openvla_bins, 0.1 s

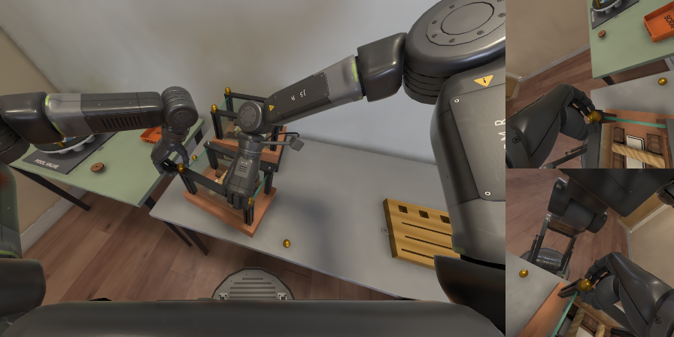R -15 87 489, 0 62 78, -37 73 -57, 22, tips 15 25 124, 20 65 126, 4 60 126, -13 57 122, -28 60 109. L -235 -11 563, 17 60 78, 98 -19 -7, 21, tips 15 -27 124, 21 -64 126, 3 -61 126, -12 -58 122, -28 -61 110. Base. Head 0 51. Camera 654, 0 -62 -79

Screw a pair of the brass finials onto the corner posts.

128 127 128 128 135 136 16 129 132 127 128 127 127 128 127 127 128 129 127 128 129 128 128 128 128 128 135 136 10 128 124 127 127 130 128 128 129 128 128 128 128 128 128 128 128 128 128 128 128
